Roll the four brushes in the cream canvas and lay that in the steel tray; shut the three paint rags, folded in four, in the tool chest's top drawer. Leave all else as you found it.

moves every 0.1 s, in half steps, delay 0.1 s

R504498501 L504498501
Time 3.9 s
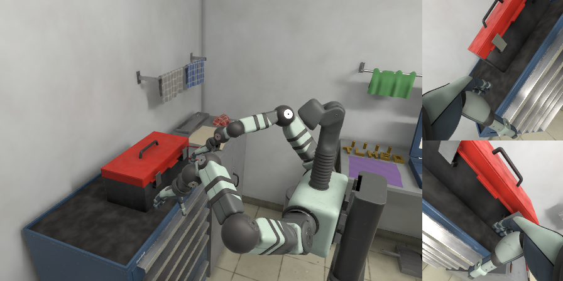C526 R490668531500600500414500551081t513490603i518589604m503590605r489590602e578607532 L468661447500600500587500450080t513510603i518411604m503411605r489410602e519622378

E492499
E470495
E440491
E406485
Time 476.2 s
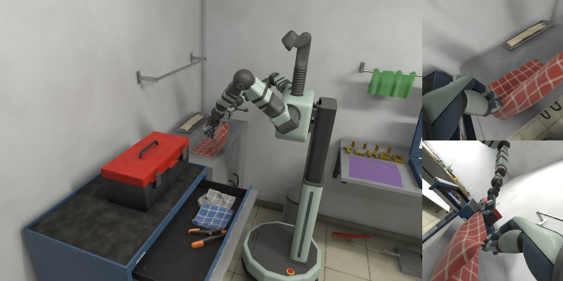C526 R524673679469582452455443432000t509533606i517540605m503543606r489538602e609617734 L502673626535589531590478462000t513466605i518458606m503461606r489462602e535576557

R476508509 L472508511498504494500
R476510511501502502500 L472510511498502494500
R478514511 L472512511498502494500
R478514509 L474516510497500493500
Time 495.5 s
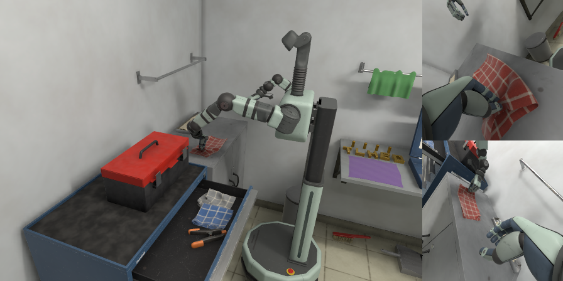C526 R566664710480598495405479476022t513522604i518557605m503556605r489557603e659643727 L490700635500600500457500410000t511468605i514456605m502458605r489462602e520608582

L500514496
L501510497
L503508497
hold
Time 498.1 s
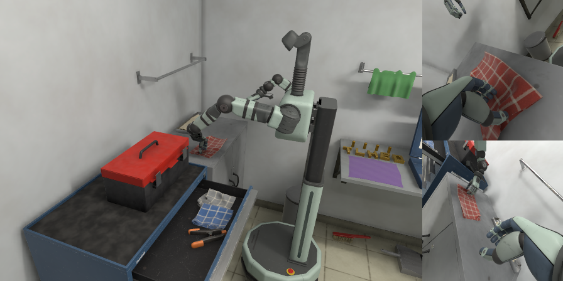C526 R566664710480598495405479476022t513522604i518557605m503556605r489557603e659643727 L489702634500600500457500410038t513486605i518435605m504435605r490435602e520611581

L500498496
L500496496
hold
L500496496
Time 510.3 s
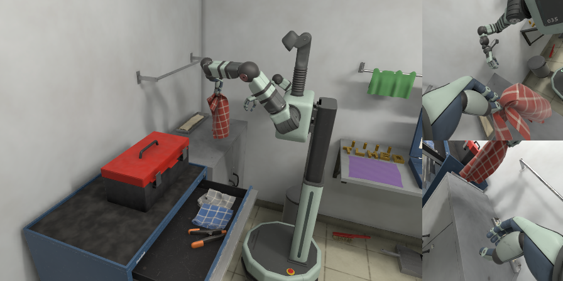C526 R566664710480598495405479476022t513522604i518557605m503556605r489557603e658643728 L511616640500600500447500415000t511468606i517457606m504459606r490462602e542569567

hold
hold
hold
hold
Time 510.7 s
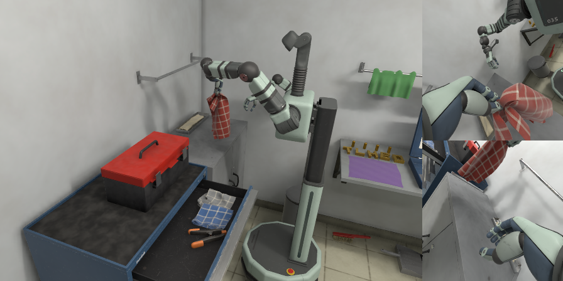C526 R566664710480598495405479476022t513522604i518557605m503556605r489557603e658643728 L511616640500600500447500415000t511468606i517457606m504459606r490462602e542569567

B499504501
B498510502
B497518503
B496525505
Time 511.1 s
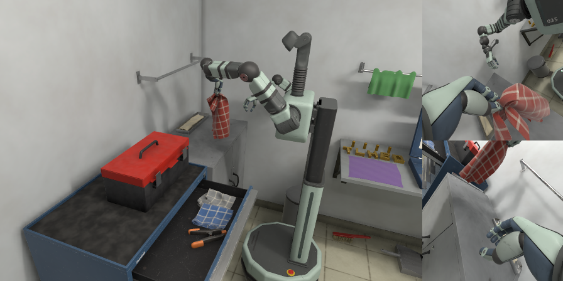C526 R565664707480598494405479475022t513522604i518557605m503556605r489557603e657643724 L510616637500600499447499415000t511468606i517457606m504459606r490462602e542569563

B495532506
B494539507
B493545508
B492550509
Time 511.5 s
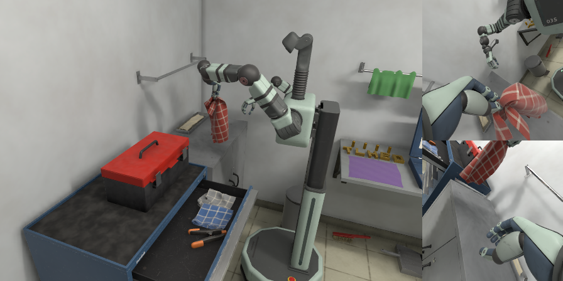C526 R561664692480598494406479473022t513522604i518557605m503556605r489557603e653643713 L507616620500600500449500414000t511468606i517457606m504459606r490462602e540569550

B491555510
B490559511
B489563512
B488567513
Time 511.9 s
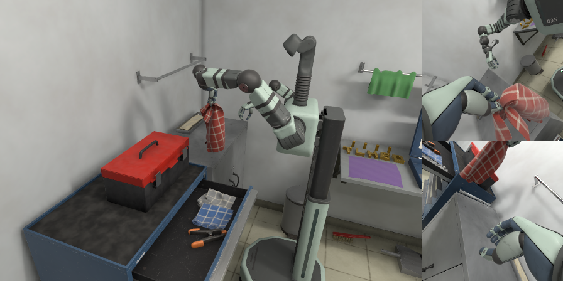C526 R553664665480598494407479471022t513522604i518557605m503556605r489557603e646643691 L502616592500600500452500413000t511468606i517457606m504459606r490462602e538569525

B488569513
B488570513
B488572513
B488571513
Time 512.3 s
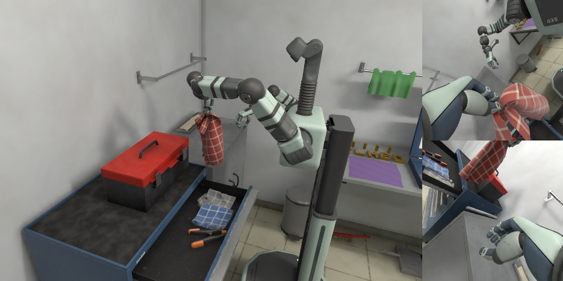C526 R546664632480598493408479467022t513522604i518557605m503556605r489557603e637643662 L497616557500600500455500411000t511468606i517457606m504459606r490462602e536569492

B488570513
B488569513
B489567512
B489564512
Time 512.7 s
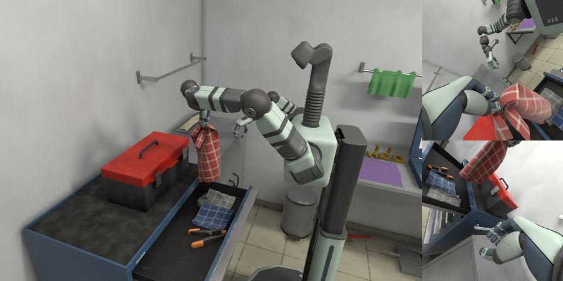C526 R539664595481598492409479463022t513522604i518557605m503556605r489557603e628643625 L493616518500600500459500409000t511468606i517457606m504459606r490462602e535569450

B490559511
B491555510
B492550509
B492545509
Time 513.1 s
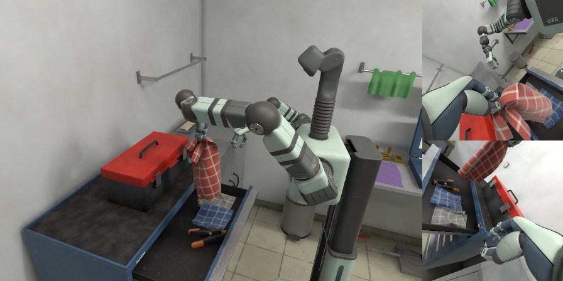C526 R535663570481598492411479460022t513522604i518557605m503556605r489557603e624643606 L492616492500600500462500408000t511468606i517457606m504459606r490462602e535569429

B493539508
B495533506
B496526504
B497518503
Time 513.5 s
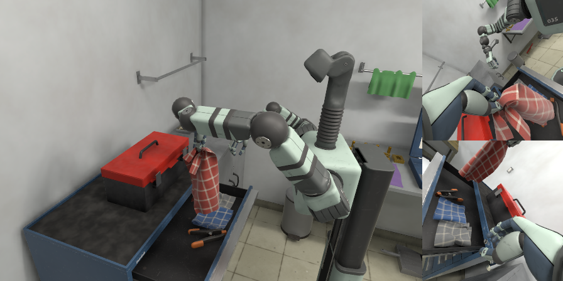C526 R533663552481598492411479458022t513522604i518557605m503556605r489557603e621643588 L491615473500600500464500407000t511468606i517457606m504459606r490462602e536569410

B498511502
hold
hold
hold
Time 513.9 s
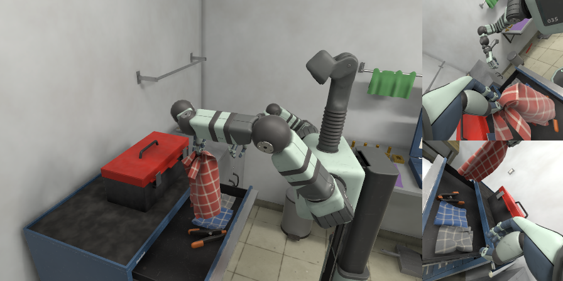C526 R533664548481598491412479458022t513522604i518557605m503556605r489557603e620643583 L491616469500600500464500407000t511468606i517457606m504459606r490462602e536569404

hold
hold
hold
hold
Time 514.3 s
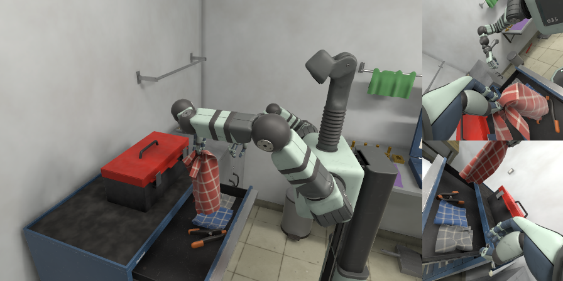C526 R533664548481598491412479458022t513522604i518557605m503556605r489557603e620643583 L491616469500600500464500407000t511468606i517457606m504459606r490462602e536569404

hold
hold
hold
hold
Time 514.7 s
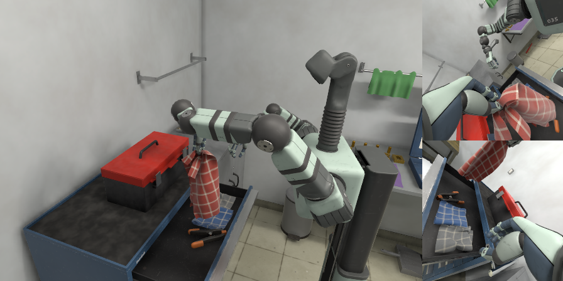C526 R533664549481598491412479458022t513522604i518557605m503556605r489557603e620643583 L491616469500600500464500407000t511468606i517457606m504459606r490462602e536569404

hold
hold
hold
L502510498
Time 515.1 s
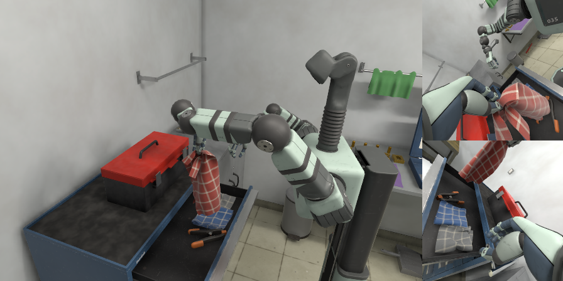C526 R533664548481598491412479458022t513522604i518557605m503556605r489557603e620643583 L491616469500600500464500407000t511468606i517457606m504459606r490462602e536569404

L502524498
L502538500
L502548502
L502554502500498500500
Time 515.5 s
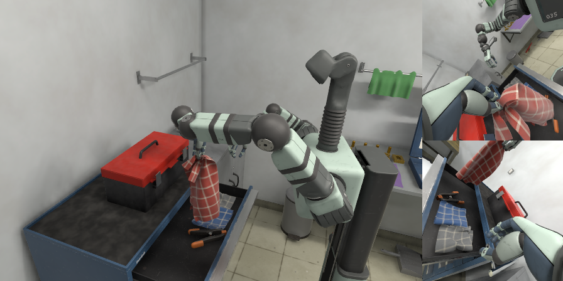C526 R533664549481598491412479458022t513522604i518557605m503556605r489557603e620643583 L491622470500600500464500407000t511468606i517457606m504459606r490462602e536569405

L500554502
L500554502
L502554500
L502550498
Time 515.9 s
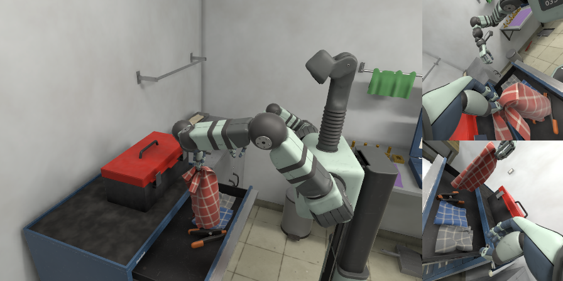C526 R533664549481598491412479458022t513522604i518557605m503556605r489557603e620643583 L491635471500600500465500406000t511468606i517457606m504459606r490462602e535570409

L501544496
L501538494
L498534490
L498532488
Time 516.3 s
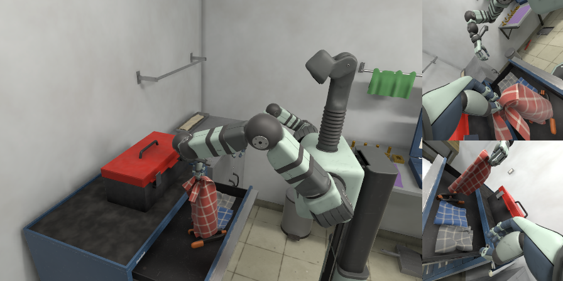C526 R533664549481598491412479458022t513522604i518557605m503556605r489557603e620643583 L490644470500600500465500406000t511468606i517457606m504459606r490462602e533572411

L498530486
L497528484
L497526482
L496524476
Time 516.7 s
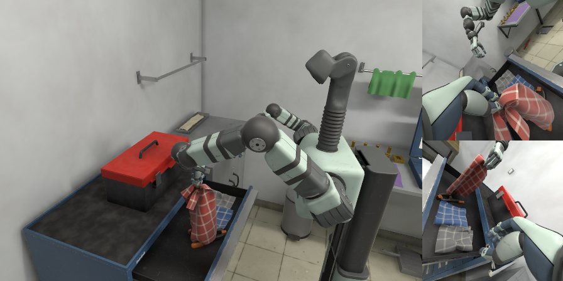C526 R533664549481598491412479458022t513522604i518557605m503556605r489557603e620643583 L489650468500600500465500406000t511468606i517457606m504459606r490462602e531573411

L493522473
L493522471
L493522471
L493522471
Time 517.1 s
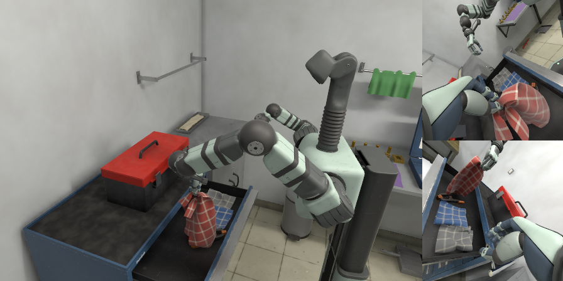C526 R533664548481598491412479458022t513522604i518557605m503556605r489557603e620643583 L488655462500600500465500406000t511468606i517457606m504459606r490462602e530575410

L493522471
L493522471
L493522471
L491522471
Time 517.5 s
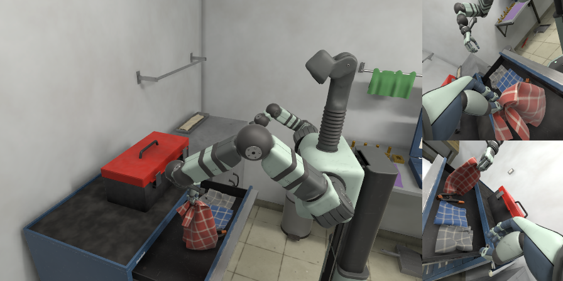C526 R533664549481598491412479458022t513522604i518557605m503556605r489557603e620643583 L486661456500600500465500406000t511468606i517457606m504459606r490462602e528577408

L491522471
L493522471
L493522471
L493522471
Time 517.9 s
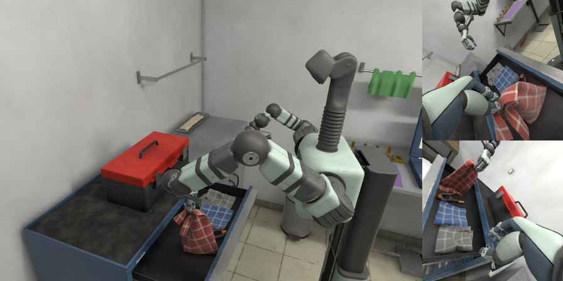C526 R533664548481598491412479458022t513522604i518557605m503556605r489557603e620643583 L483665451500600500465500406000t511468606i517457606m504459606r490462602e525580406

L493522471
L492520469
L492520469
L493522471
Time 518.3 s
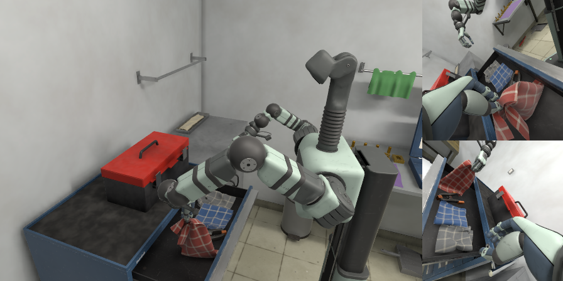C526 R533664548481598491412479458022t513522604i518557605m503556605r489557603e620643583 L481671444500600500464500407000t511468606i517457606m504459606r490462602e523584403

L491522471
L491522471
L493520471
L493522471
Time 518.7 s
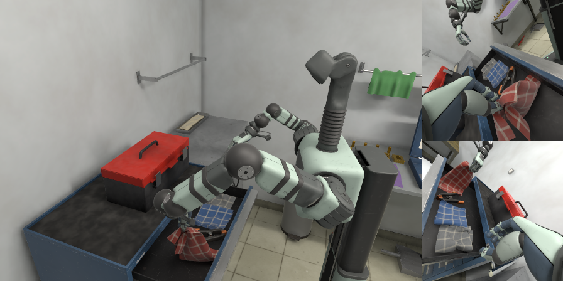C526 R533664548481598491412479458022t513522604i518557605m503556605r489557603e620643583 L479675439500600500465500406000t511468606i517457606m504459606r490462602e521587401

L493520471
L493520471
L493518471
L491516473
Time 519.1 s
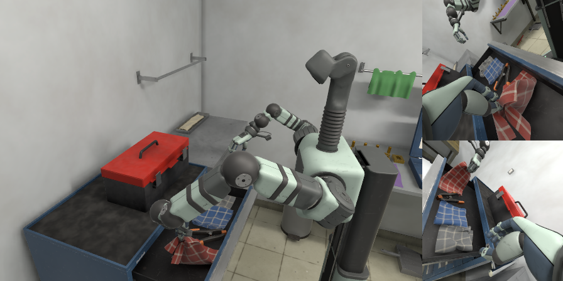C526 R533664548481598491412479458022t513522604i518557605m503556605r489557603e620643583 L477680432500600500465500406000t511468606i517457606m504459606r490462602e519592398

L491516473
L493516473
L493516473
L493516473
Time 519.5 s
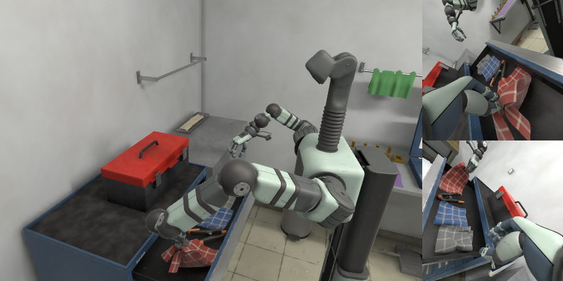C526 R533664548481598491412479458022t513522604i518557605m503556605r489557603e620643583 L475684427500600500465500406000t511468606i517457606m504459606r490462602e517596395

L493518473
L493516473
L493516475
L494512479
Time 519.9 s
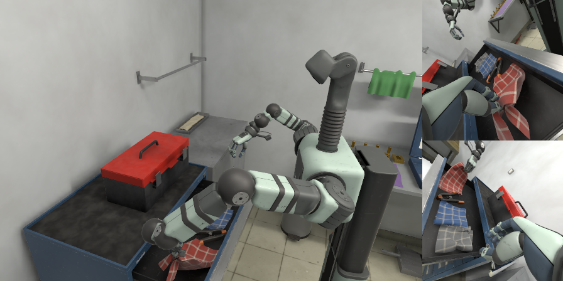C526 R533664548481598491412479458022t513522604i518557605m503556605r489557603e620643583 L473688421500600500465500406000t511468606i517457606m504459606r490462602e516600392

L495508485
L499502492
L501500496
hold
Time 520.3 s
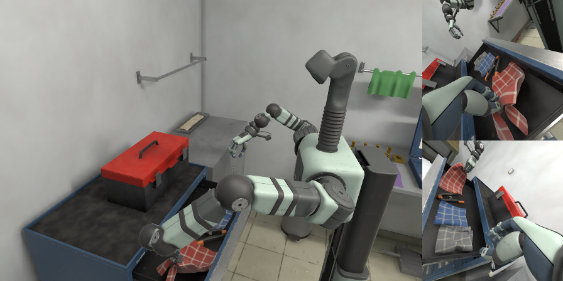C526 R533664548481598491412479458022t513522604i518557605m503556605r489557603e620643583 L472689419500600500465500406000t511468606i517457606m504459606r490462602e516602391

hold
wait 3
L502498502
hold
hold
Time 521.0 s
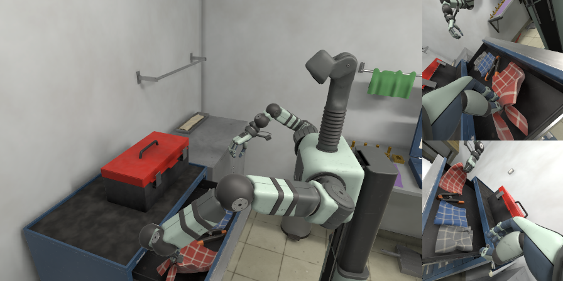C526 R533664548481598491412479458022t513522604i518557605m503556605r489557603e620643583 L472689419500600500465500406000t511468606i517457606m504459606r490462602e516602391

hold
hold
hold
hold
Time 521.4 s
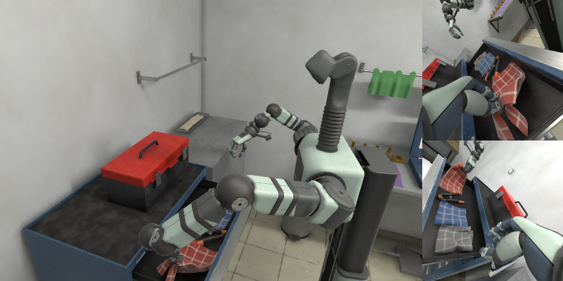C526 R533664548481598491412479458022t513522604i518557605m503556605r489557603e620643583 L472689420500600500465500406000t511468606i517457606m504459606r490462602e516602391

L501502494
L498504490
L495508485
L493510481
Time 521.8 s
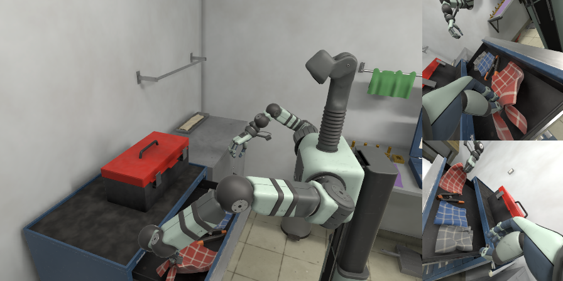C526 R533664548481598491412479458022t513522604i518557605m503556605r489557603e620643583 L471690418500600500465500406000t511468606i517457606m504459606r490462602e515604390

L490512479
L490512479
L490510479
L493508481
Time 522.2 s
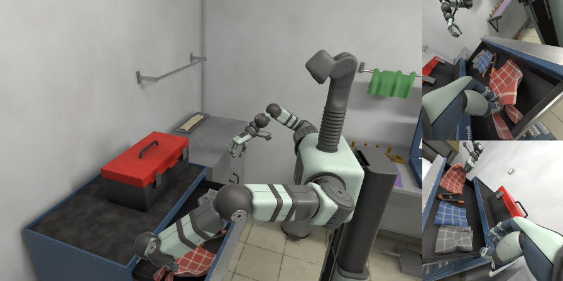C526 R533664548481598491412479458022t513522604i518557605m503556605r489557603e620643583 L469693414500600500465500406000t511468606i517457606m504459606r490462602e515609387

L494508481
L494508481500498500500
L493506483
L495506483
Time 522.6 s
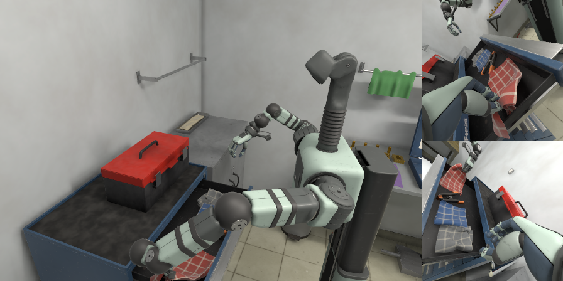C526 R533664548481598491412479458022t513522604i518557605m503556605r489557603e620643583 L467695410500600500465500406000t511468606i517457606m504459606r490462602e515612385

L495506483
L493506483
L496504487
L498502490
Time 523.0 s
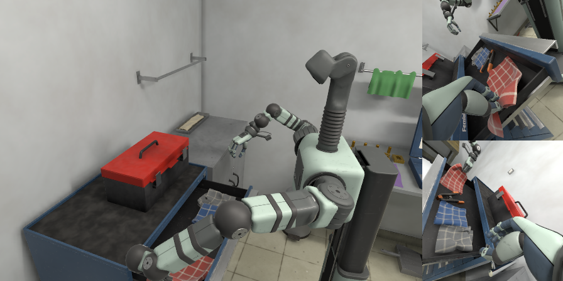C526 R533664548481598491412479458022t513522604i518557605m503556605r489557603e620643583 L465696406500600500465500406000t511468606i517457606m504459606r490462602e515617383

L501500494
hold
hold
hold
L505496503498502502500
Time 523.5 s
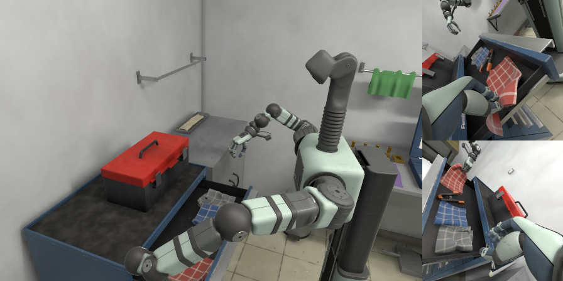C526 R533664548481598491412479458022t513522604i518557605m503556605r489557603e620643583 L465696406500600500465500406000t511468606i517457606m504459606r490462602e515618382

L505492507496502503500
L508488511492504503500
L510486512489504504500
L513484514489504504500
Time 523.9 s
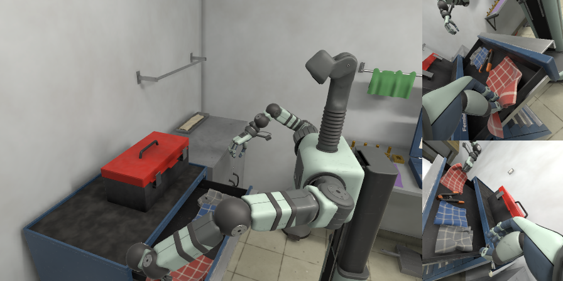C526 R533664548481598491412479458022t513522604i518557605m503556605r489557603e620643583 L465695407499600497464497407000t511468606i517457606m504459606r490462602e514614385

L513486516489504504500
L513488516487504506500
L513490518487502506500
L514492520487502506500
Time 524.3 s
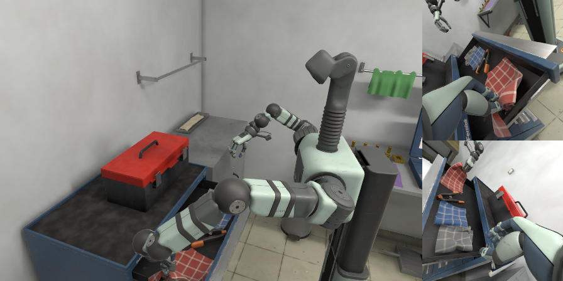C526 R533664548481598491412479458022t513522604i518557605m503556605r489557603e620643583 L467693410495599488461486409000t511468606i517457606m504459606r490462602e514605393

L514494520485502507500
L514494520485502507500
L516496520485502507500
L516498520485504507500
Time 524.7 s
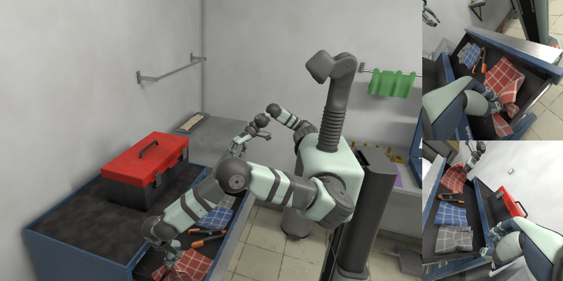C526 R533664548481598491412479458022t513522604i518557605m503556605r489557603e620643583 L470691415490597477461475411000t511468606i517457606m504459606r490462602e516597404

L513500518485502507500
L512502520485502507500
L514504520485500507500
L514504520485500507500
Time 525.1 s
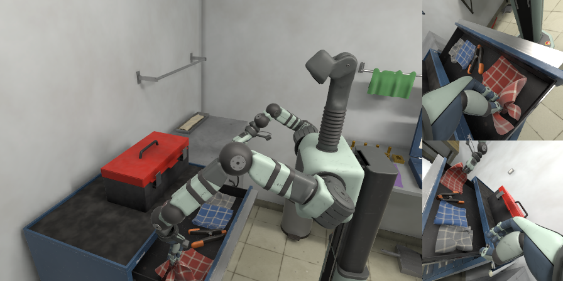C526 R533664548481598491412479458022t513522604i518557605m503556605r489557603e620643583 L472692420484592465461462416000t511468605i517457606m504459606r490462602e519592419

L511506518485500507500
L511506514487502506500
L508502509491502506500
L505500503
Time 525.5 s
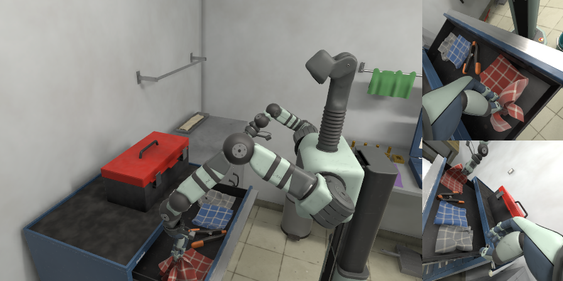C526 R533664549481598491412479458022t513522604i518557605m503556605r489557603e620643583 L474693423480588456463452420000t511468605i517457606m504458606r490462602e521591427

hold
hold
hold
hold
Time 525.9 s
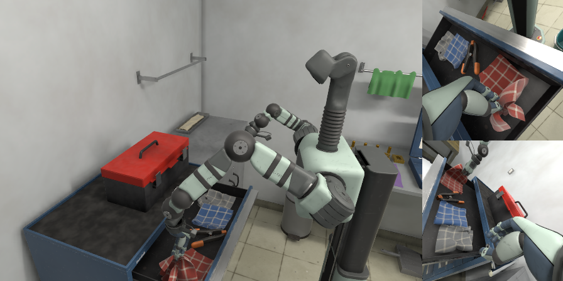C526 R533664548481598491412479458022t513522604i518557605m503556605r489557603e620643583 L474693423479587455463450422000t511468605i517457606m504458606r490462602e522591429

hold
hold
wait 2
Le496494480
L502500498e495488460
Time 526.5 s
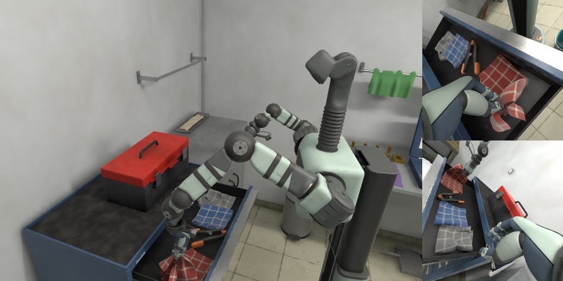C526 R533664549481598491412479458022t513522604i518557605m503556605r489557603e620643583 L474693424479587455463450421000t511468605i517457606m504458606r490462602e522590427

Le495488450
Le495492450
Le493496452
Le492500453
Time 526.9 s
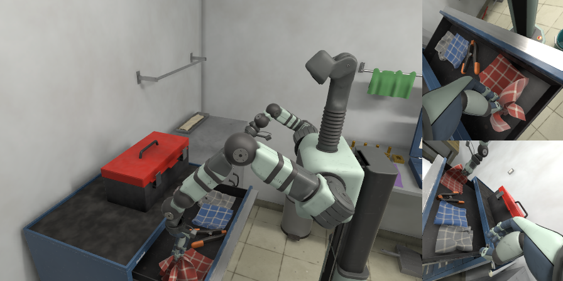C526 R533664548481598491412479458022t513522604i518557605m503556605r489557603e620643583 L474693423479587455463450421000t511468605i517457606m504458606r490462602e521587416

Le492506453
Le492512453
Le490516455
Le490520457
